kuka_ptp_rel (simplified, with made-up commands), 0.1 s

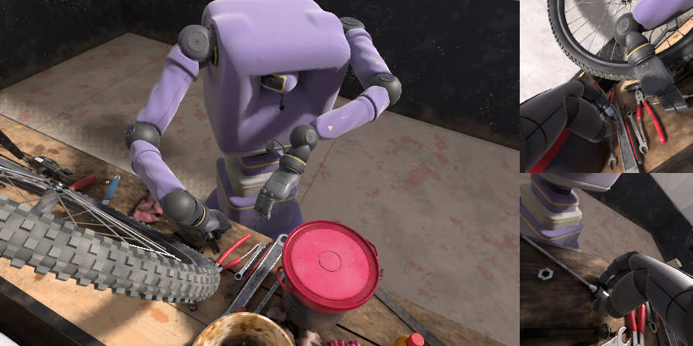R joints 51 42 -36 77 84 -95 -81, 510 -319 20, 0 -11 -99, -19 98 -11, 29, tips 17 18 106, 26 63 107, 7 63 107. L joints 95 -4 -99 73 46 -38 55, 564 -191 140, 22 -23 -95, -65 69 -32, 7, tips 17 -26 106, 26 -49 107, 7 -49 107. Torso joints 292. Camera 1004 -402 757, -65 27 -71, 32 94 7

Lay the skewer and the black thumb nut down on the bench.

R: PTP_REL {A1 0.68, A2 0.70, A3 0.54, A4 1.57, A5 0.84, A6 -1.22, A7 1.47}
R: GRIP(28.9)
R: SET_middle({middle_x 0.0, middle_y -2.7, middle_z 0.4})
L: PTP_REL {A1 -0.85, A2 0.12, A3 1.32, A4 0.07, A5 -0.39, A6 -0.81, A7 -1.12}
L: GRIP(0.0)
SET_torso({t1 -1.0})
